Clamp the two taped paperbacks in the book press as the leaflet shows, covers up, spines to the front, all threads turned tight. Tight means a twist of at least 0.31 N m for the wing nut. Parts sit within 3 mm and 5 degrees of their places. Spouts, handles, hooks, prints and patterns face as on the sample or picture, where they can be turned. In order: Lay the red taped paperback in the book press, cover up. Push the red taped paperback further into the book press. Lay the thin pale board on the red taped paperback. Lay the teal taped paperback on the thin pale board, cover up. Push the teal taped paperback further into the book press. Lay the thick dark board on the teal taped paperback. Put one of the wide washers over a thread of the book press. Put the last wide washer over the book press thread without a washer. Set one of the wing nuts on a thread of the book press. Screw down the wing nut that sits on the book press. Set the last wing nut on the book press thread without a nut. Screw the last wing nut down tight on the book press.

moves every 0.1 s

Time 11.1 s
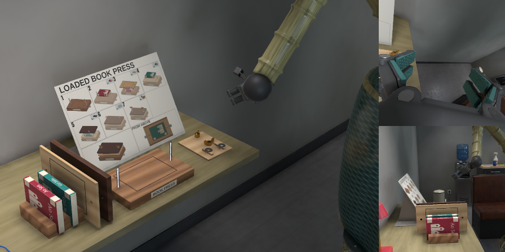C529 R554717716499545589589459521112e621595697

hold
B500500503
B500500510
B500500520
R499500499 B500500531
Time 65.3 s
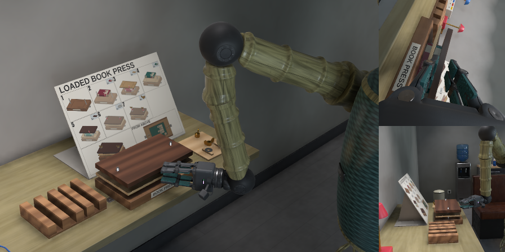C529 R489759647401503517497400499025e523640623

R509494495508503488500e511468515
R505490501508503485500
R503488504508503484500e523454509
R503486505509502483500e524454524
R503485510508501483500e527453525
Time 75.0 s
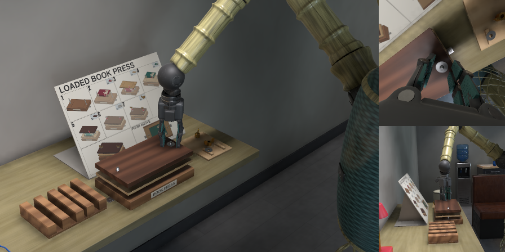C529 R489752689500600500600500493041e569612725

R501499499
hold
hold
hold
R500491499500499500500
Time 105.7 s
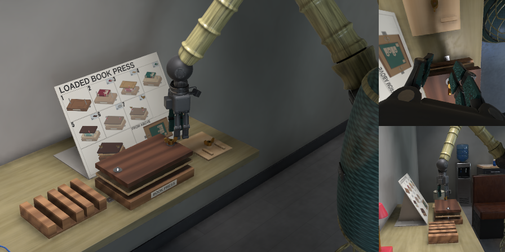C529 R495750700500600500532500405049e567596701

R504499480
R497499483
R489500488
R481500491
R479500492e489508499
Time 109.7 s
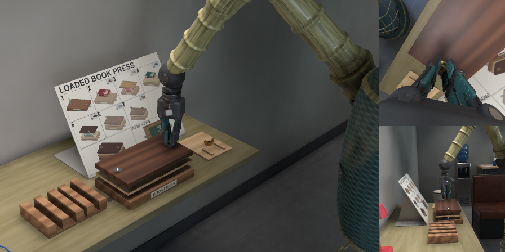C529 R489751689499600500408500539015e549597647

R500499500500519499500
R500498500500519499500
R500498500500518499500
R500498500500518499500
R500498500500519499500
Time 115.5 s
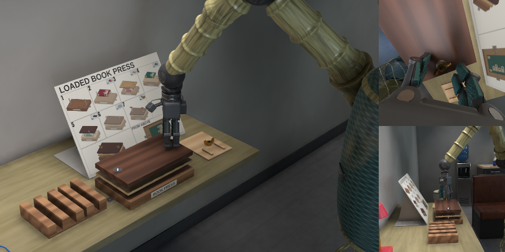C529 R489750689500600500490500599061e547601636

R500500500500446500500
R500499500500448500500
R500499500500460500500
R500499500500474500500
R501500499500487500500
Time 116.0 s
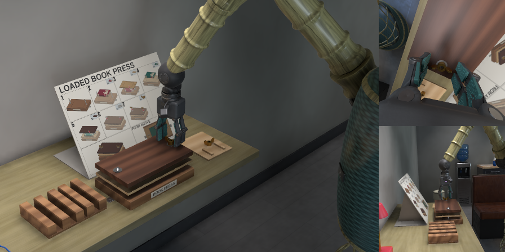C529 R489750689500600500414500550061e551596653

hold
hold
R500500500500501500460
R500500500500501500460
R500500500500500500460
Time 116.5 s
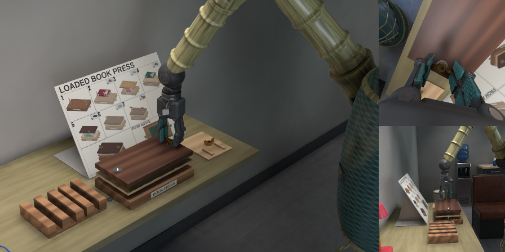C529 R489750689500600500412500548035e551596654

R500500500500500500465
hold
hold
hold
hold
R500499500500505500500
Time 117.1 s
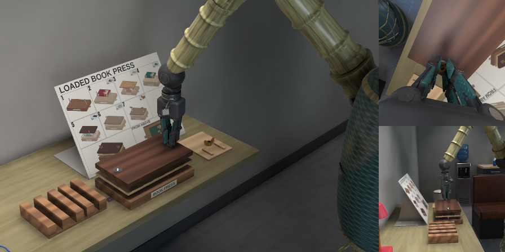C529 R489750689500600500412500548015e551596654

R500499499500511500500
R500499499500513500500e499501494
R500499499500512500500
R500499500500512500500
R500499500500513500500
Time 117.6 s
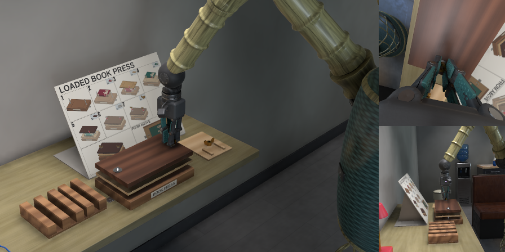C529 R489750689500600500423500564015e550597650

R500499500500513500500
R500499499500512500500
R500499499500512500500
R500499500500513500500
R500499500500513500500
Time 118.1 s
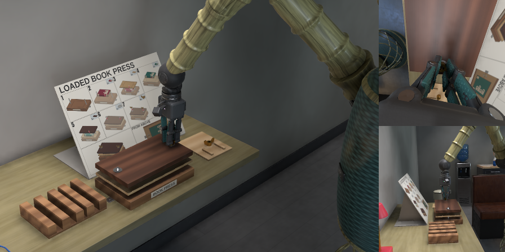C529 R489751689500600500444500583015e549598645

R500499500500512500500
R500499500500512500500
R500499500500512500500
R500499500500512500500
R500499500500513500500
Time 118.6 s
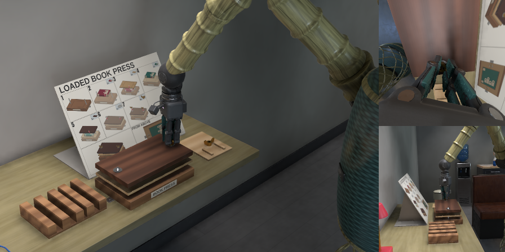C529 R489751689500600500464500593015e548600639

R500499500500513500500
R500499500500512500500
R500499500500512500500
R500499500500512500500
R500498500500513500500
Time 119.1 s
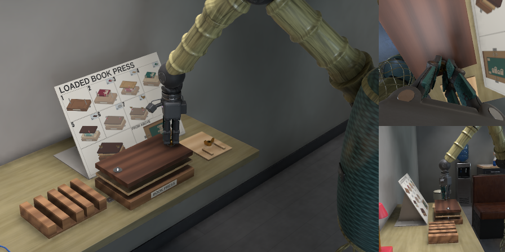C529 R489751689500600500488500599015e546602634

R500498500500513500500
R500498500500512500500
R500498500500512500500
R500498500500512500500
R500498500500512500500
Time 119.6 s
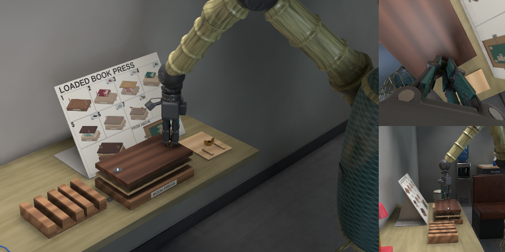C529 R489751688500600500512500599015e545605629

R500498500500513500500
R500498500500513500500
R500498500500512500500
R500498500500511500500
R500498500500507500500
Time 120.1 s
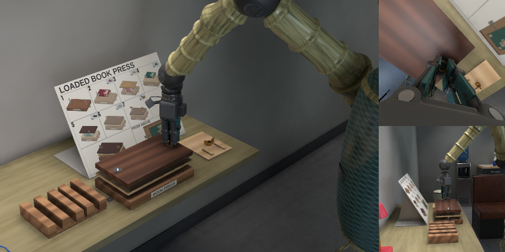C529 R489751688500600500535500594015e544607624

hold
hold
R500498500500497500500
R500498500500494500540
R500498500500495500540
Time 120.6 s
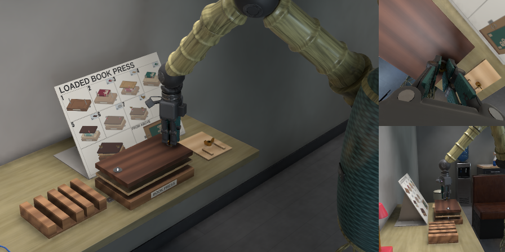C529 R489751689500600500532500595020e544607625

R500499500500498500540
R500500499500500500520
hold
hold
R501500500
hold
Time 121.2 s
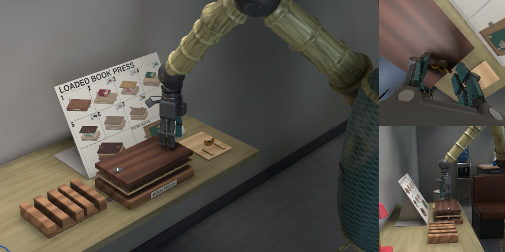C529 R489750689500600500531500595061e544607625

hold
hold
R500500500500496500500
R500500500500477500500
R500500500500456500500
R501500500500447500500
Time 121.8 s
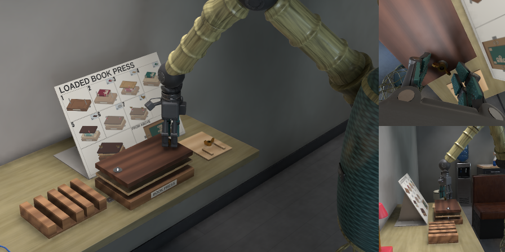C529 R489751689500600500496500600061e546603632

R501499500500446500500
R500499499500446500500e510484544
R500500499500446500500
R500500500499446500500
R500500500499446500500
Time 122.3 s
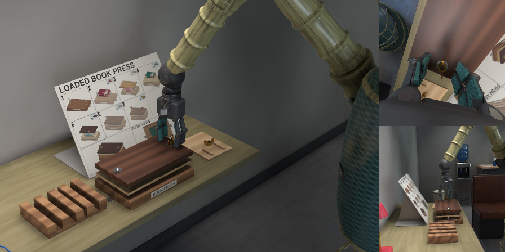C529 R489750688500600500417500556061e551596655

R500500500500446500500
R501500500500446500500
R501499500500446500500
R500500500500446500500e510501541
R500500499500447500500
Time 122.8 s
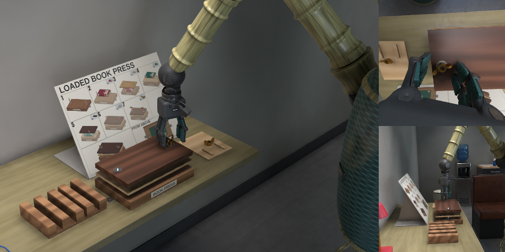C529 R489750689500600500416500446061e557594676

R500500500500449500500
R500500500500461500500
R501500499500475500500
R501500499500488500500
hold
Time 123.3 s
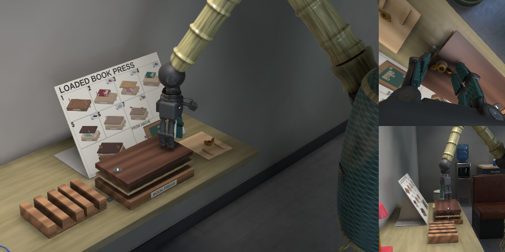C529 R489750689500600500464500407061e561596689

R500499500500500500500
R500499500500500500460
R500500499500500500460
R500500499500500500460
R500500500500500500460
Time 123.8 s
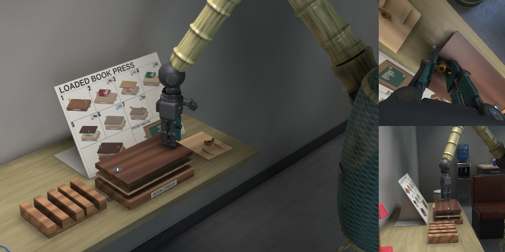C529 R489750688500600500464500407020e561596689

R500500500500500500480
hold
hold
hold
R500500500500506500500
R500500500500511500500
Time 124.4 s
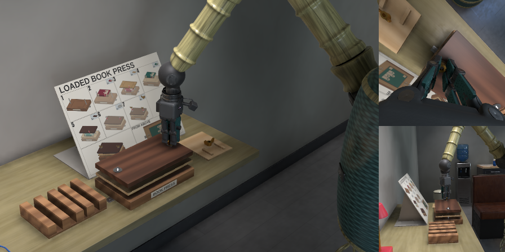C529 R489750689500600500463500407015e560596689

R500500500500513500500
R500499500500513500500
R500499500500513500500
R500499500500513500500e498499494
R500499500500513500500
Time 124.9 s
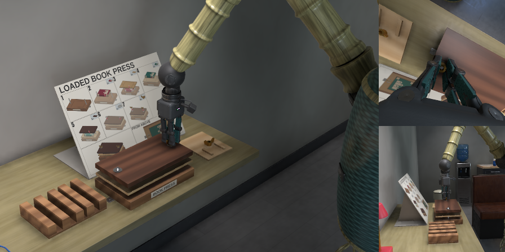C529 R489750688500600500440500420015e559595684

R500499500500513500500
R501499500500513500500
R501499500500513500500
R501499500500513500500
R500499500500513500500
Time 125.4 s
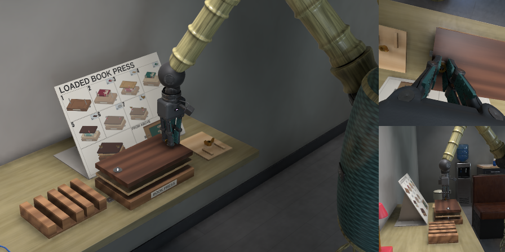C529 R489750688500600500422500438015e558594679

R501499500500513500500
R501499500500513500500
R501499500500513500500
R501499500500513500500
R501499500500512500500
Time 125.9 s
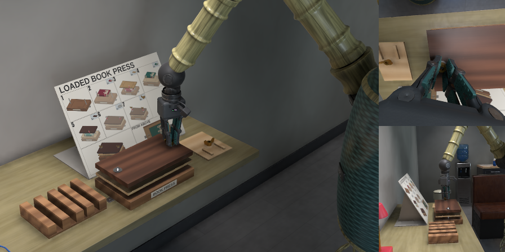C529 R489751688500600500410500457015e556594674

R501499500500512500500
R501499500500513500500
R501499500500513500500
R501499500500513500500
R501499500500513500500
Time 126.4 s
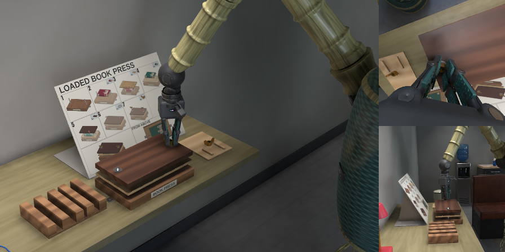C529 R489751688500600500401500483015e555594668

R501499500500513500500
R501499500500513500500
R501499500500513500500
R501499500501513500500e499500492
R501499500501512500500
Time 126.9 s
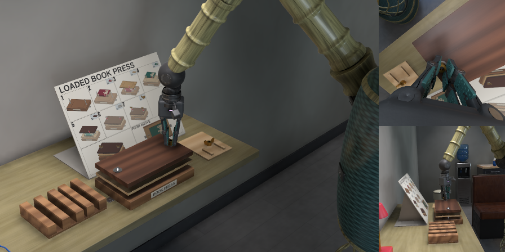C529 R489751688500600500400500508015e554594664

R501498500500512500500
R501498500500513500500
R501498500500513500500
R501498500500513500500
R501498500500513500500
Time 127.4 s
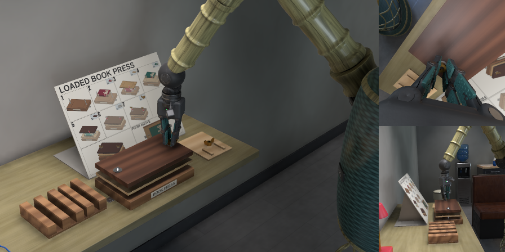C529 R489751688500600499405500532015e553595659

R501498500500513499500
R501498500500513499500
R501498500501513500500
R501498500501513500500
R501498500500513499500
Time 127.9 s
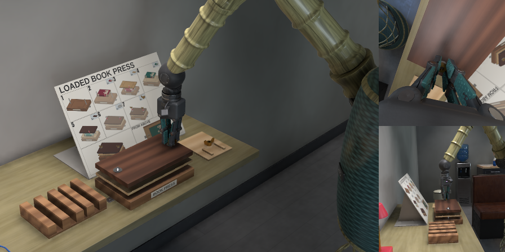C529 R489751688500600499416500554015e551596654

R501498500500513499500
R501498500500513500500
R501498500501513500500
R501498500501513499500
R501498500500512499500
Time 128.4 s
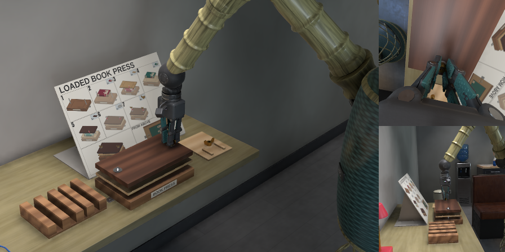C529 R489751688500600500432500574015e550597648

R501498500500512500500
R501498500500513500500
R501498500500513500500
R501498500500513500500
R501498500500513499500
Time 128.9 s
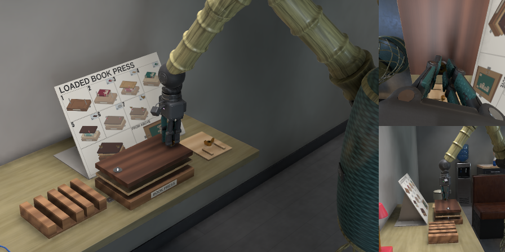C529 R489751688499600499452500588015e548599643

R501498500500512499500
R501498500500507500500
hold
hold
R501498500500506500500
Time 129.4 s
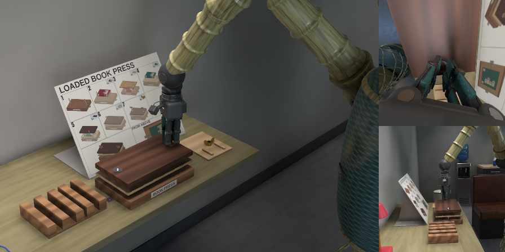C529 R489751688500600499462500593015e548600640

R501497500500511500500
R501497500500512500500
R501497500500513500500
R501497500500513499500
R501497500500513499500
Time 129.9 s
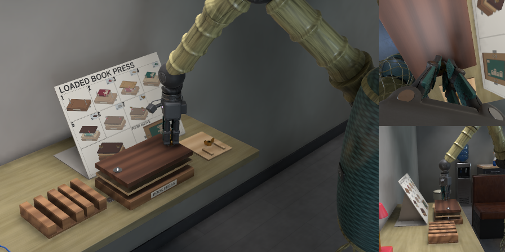C529 R489751689500600499485500599015e546602635

R501497500500512500500
R501497500500512500500
R501497500500513500500
R501497500500513500500
R501497500500513500500
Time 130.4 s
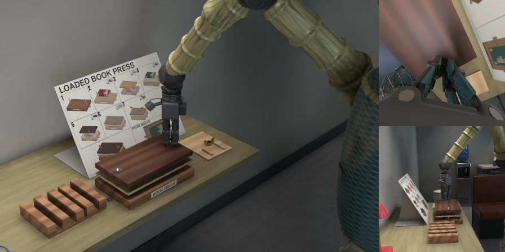C529 R489751689499600500507501600015e545604630

R501497500500513500500
R501497500500513500500
R501497500500513500500
R501497500500512500500
R501497500500512499500
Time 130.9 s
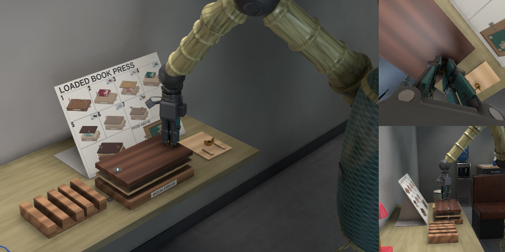C529 R489751689499600500533501594015e544607625

R501497499500513499500
R501497499500513500500
R501497499500513500500
R501497500500512500500
R501497500500507500500
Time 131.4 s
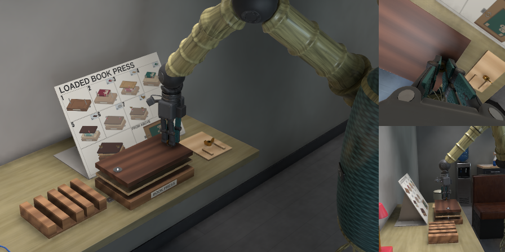C529 R489751689500600500553501585015e542610620

hold
hold
R501497499500497500500
R501497499500494500540
R501497499500495500540
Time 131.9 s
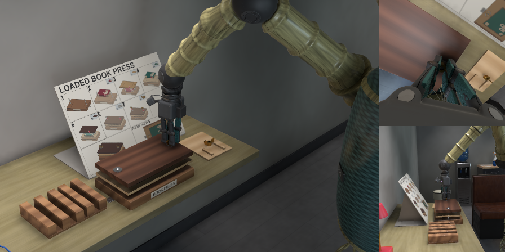C529 R489751689500600500552500585016e543610621

R501497499500498500540
R500500500500500500527
hold
R500500500
hold
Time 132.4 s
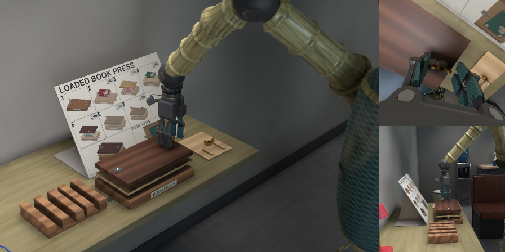C529 R489750689500600500551501586060e543609621

hold
hold
hold
R500499500500496500500
R501500499500477500500
R501500500500456500500
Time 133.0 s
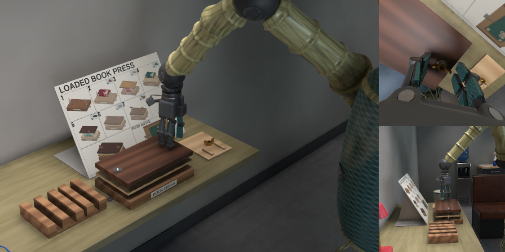C529 R489750688500600500538500593060e544607624

R500499501500447500500
R500499500500446500500
R500500499500446500500
R501500499500446500500
R500500500500445500500e510487543
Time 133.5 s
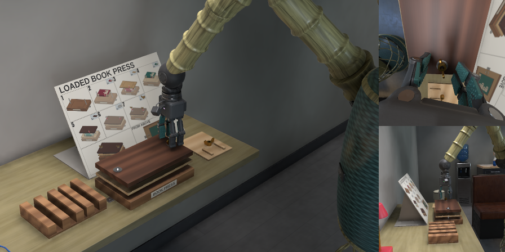C529 R489750688500600500439500580060e549598645

R500500500500446500500
R500499500500446500500
R501500499500446500500
R501500499500446500500
R500500500500446500500e510498542
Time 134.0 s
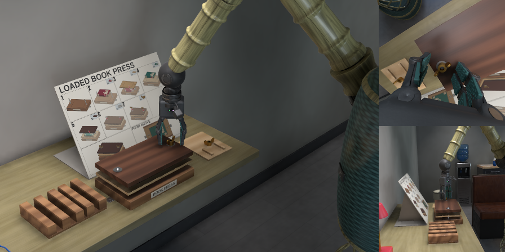C529 R489750688500600500401500487060e555594666

R500500500500446500500
R500500500500449500500
R500499499500459499500
R500499499500472499500
R500500500500486500500
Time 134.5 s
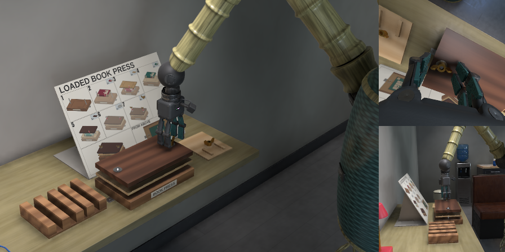C529 R489750688500600500444501417060e559595684

hold
hold
R501500499500500500460
R501500499500500500460
R500499499500501500460
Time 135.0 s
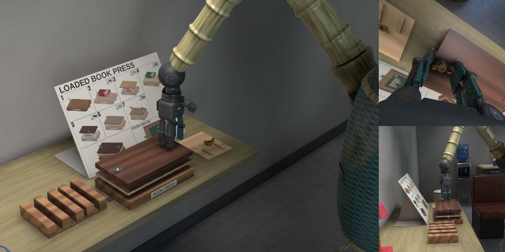C529 R489750689500600500448500415053e559595685

R500499500500501500460
R500500500500500500482
hold
hold
hold
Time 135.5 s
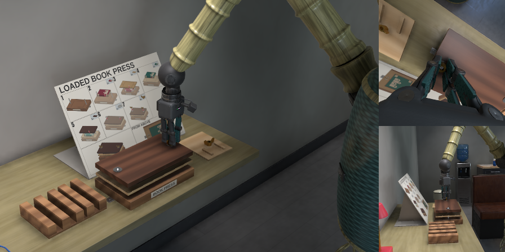C529 R489750688500600500447500415015e559595685

R500500500500505500500
R500500500500511500500
R500500500500513500500
R500500500500513500500
R500500500500514500500
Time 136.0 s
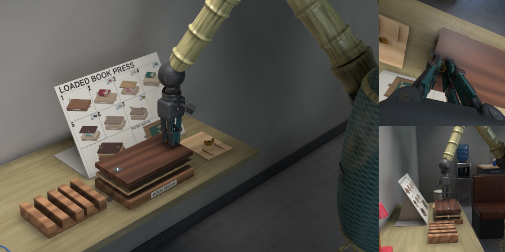C529 R489750688500600500431500428015e558595681

R500500500500513500500
R500500500500513500500
R500500500500513500500
R501500500500513500500e499499493
R501499500500513500500
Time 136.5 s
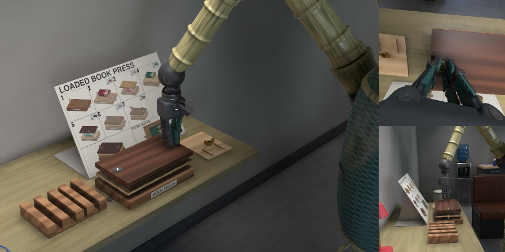C529 R489750688500600499415500447015e557594677

R501499500500513500500
R501499500501513500500
R501499500501513500500
R501499500500513500500
R501499500500513500500
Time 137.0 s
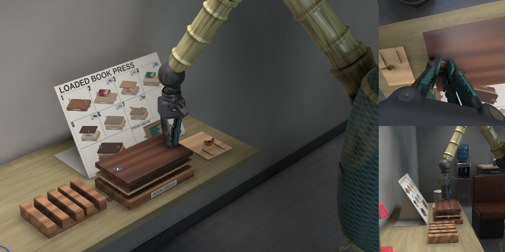C529 R489750688500600499405500469015e556594671

R501499500500513500500
R501499500501513500500
R501499500501513500500
R501499500500513500500
R501499500500513500500
